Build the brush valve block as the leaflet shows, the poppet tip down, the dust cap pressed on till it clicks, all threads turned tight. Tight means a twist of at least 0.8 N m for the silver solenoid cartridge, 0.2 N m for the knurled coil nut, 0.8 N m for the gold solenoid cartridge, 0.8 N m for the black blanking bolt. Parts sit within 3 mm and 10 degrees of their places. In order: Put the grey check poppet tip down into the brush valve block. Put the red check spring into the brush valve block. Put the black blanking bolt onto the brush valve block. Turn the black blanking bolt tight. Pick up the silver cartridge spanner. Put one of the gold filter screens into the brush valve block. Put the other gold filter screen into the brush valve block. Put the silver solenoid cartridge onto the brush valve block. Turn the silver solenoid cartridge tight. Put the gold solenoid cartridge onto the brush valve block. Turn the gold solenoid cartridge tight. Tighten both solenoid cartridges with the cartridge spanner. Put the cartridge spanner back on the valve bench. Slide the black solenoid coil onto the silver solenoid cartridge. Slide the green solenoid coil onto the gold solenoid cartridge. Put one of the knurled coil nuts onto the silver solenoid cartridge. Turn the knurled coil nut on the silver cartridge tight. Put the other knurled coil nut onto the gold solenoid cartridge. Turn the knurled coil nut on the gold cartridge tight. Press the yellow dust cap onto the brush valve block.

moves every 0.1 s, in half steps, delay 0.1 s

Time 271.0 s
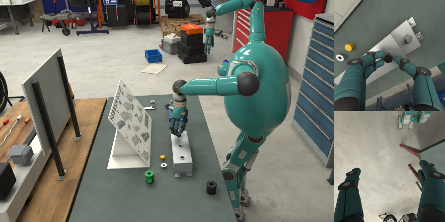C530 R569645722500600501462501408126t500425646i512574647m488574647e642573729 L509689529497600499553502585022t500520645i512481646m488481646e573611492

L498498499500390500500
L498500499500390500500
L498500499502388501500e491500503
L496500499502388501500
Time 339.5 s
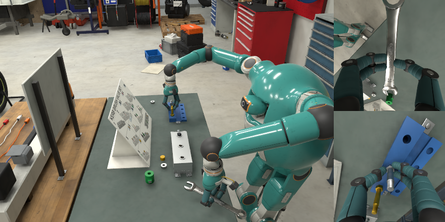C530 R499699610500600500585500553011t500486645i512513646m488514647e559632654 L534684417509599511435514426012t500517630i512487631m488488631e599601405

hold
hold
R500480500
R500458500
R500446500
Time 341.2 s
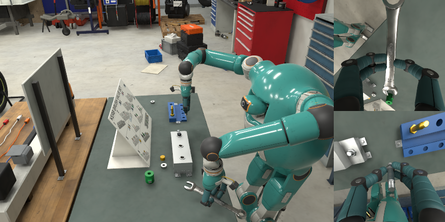C530 R520682565500600501496499600010t500487645i512513646m488514647e539633633 L534684417510599511435514426012t500517630i512487631m488488631e599601405

R518500371498416499500e440516385
R508500370498416499500
R497498369498416499500
R489498369498416499500
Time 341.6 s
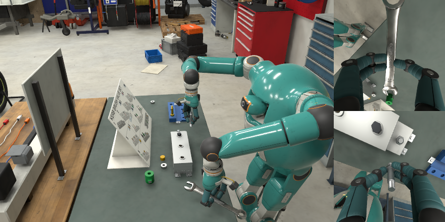C530 R523682537500600501438500578010t500486645i512513646m488514647e528635606 L534684417509599511435514426012t500517630i512487631m488488631e599601405

R482500371497416501500
R471500373497420501500
R461498377497424501500
R459498384497428501500
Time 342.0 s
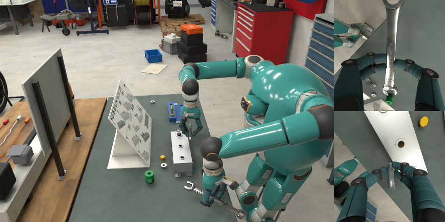C530 R520682512501600501406500534010t500486645i512513646m488514647e526635585 L534684417509599511435514426012t500517630i512487631m488488631e599601405

R461498397497436501500
R468500423497450503500
R475500446497466503500
R485500474497482501500
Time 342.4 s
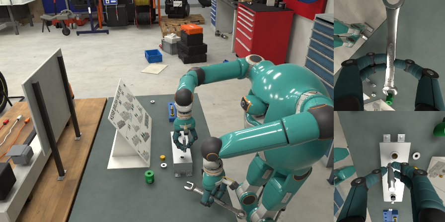C530 R512682488500600501401500484010t500486645i512513646m488514647e532631558 L534684417509599511435514426012t500517630i512487631m488488631e599601405

Li500515490
hold
R500498500
R500500500
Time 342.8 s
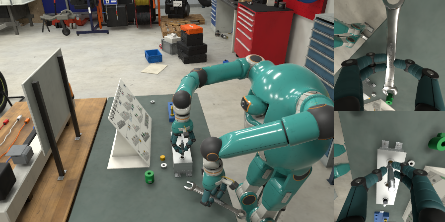C530 R510682486500600500402500479010t500486645i512513646m488514647e532631557 L534684417509599511435514426012t500517630i512487631m488488631e599601405

R498510499501500503500
R498520499
R499522497501500503500
R500520500
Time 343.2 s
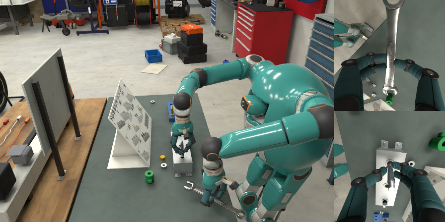C530 R510685486499600501402499479010t500486645i512513646m488514647e532632557 L534684417509599511435514426012t500517630i512488631m488488631e599601405

R500518500
R499516502
R500510500
hold
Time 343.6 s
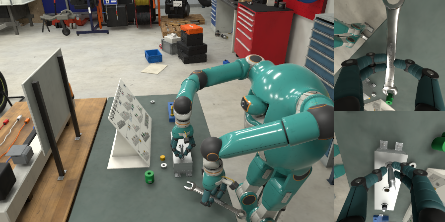C530 R510688486498600501402499479010t500486645i512513646m488514647e532634557 L534684417509599511435514426012t500517630i512488631m488488631e599601405

hold
hold
R498502499500522500500
R498502499500550500500
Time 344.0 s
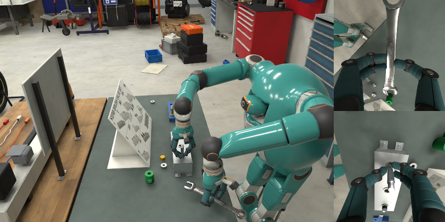C530 R510688486498600501402499481010t500486645i512512646m488513647e532634557 L534684417509599511435514426012t500517630i512488631m488488631e599601405

R498502499500580500500
R498502499501602498500
R496502499499612497500
R496502499501614498500
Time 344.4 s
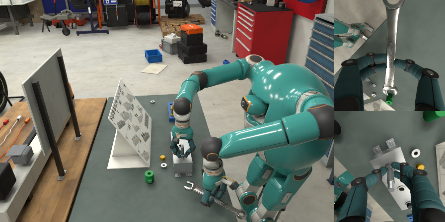C530 R510688486500600502410499543010t500486645i512512646m488513647e533634556 L534684417509599511435514426012t500517630i512488631m488488631e599601405

R496502499500614500500
R496502499500616500500e503512499
R496502501501614498500
R497502501501614498500
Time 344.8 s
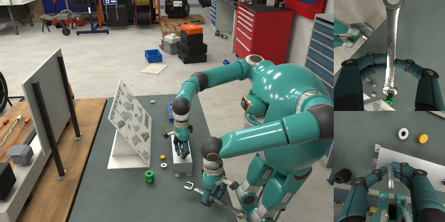C530 R509688486501600501483499599010t500486645i512512646m488513647e533636556 L534684417509599511435514426012t500517630i512488631m488488631e599601405

R497502501500614500500
R497502501500614500500
R497502501501614498500
R497502501501614498500
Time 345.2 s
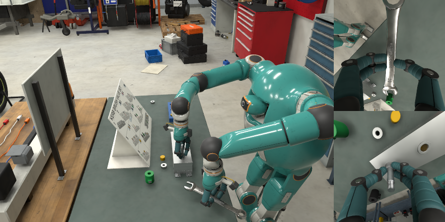C530 R509689486501600500555500584010t500486645i512512646m488513647e533637556 L534684417509599511435514426012t500517630i512488631m488488631e599601405

R499502502501614498500i500494498m500491496
R499502502500614500500e498516508
R499502502500614500500
R501500503501614498500
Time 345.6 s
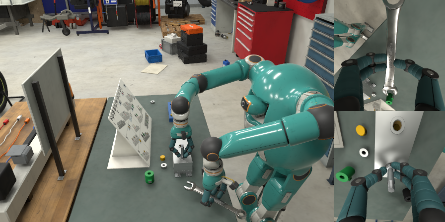C530 R509689486500600498600500502009t500486645i512512646m488513646e532639558 L534684417510599511435514426012t500517630i512488631m488488631e599601405

R501500503501612498500
R501502503500614500500
R502502501500614500500
R502500501499614497500e505516497
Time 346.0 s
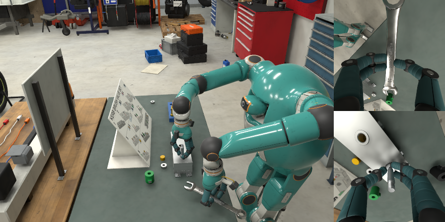C530 R509689487499600498568500426009t500486645i512512646m488513646e532641558 L534684417509599511435514426012t500517630i512488631m488488631e599601405

R502502501499614497500
R501502498500606500500
R501500498500566500500
R500500500500526500500
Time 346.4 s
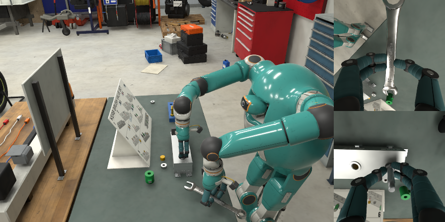C530 R510689487498600499506499400009t500486645i512512646m488513646e533643558 L534684417509599511435514426012t500517630i512488631m488488631e599601405

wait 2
R498502499t500508497i500496499m500493498
Rt500503499i500498499m500498499
Rt500499500i500501500m500501500
R498502499500496500500t500498500i500502500m500502500
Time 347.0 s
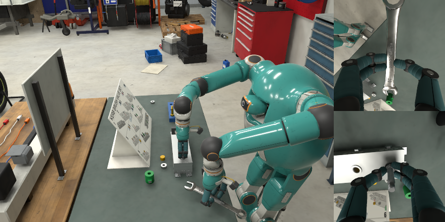C530 R510689487498600499501499400011t500485645i512513646m488514646e533643558 L534684417509599511435514426012t500517630i512488631m488488631e599601405

R498502499500476500500t500497500i500504500m500503500
R498500499500452500500t500496500i500505500m500504500
R497500501500424500500m500504500
R498500499499402502500m500502500
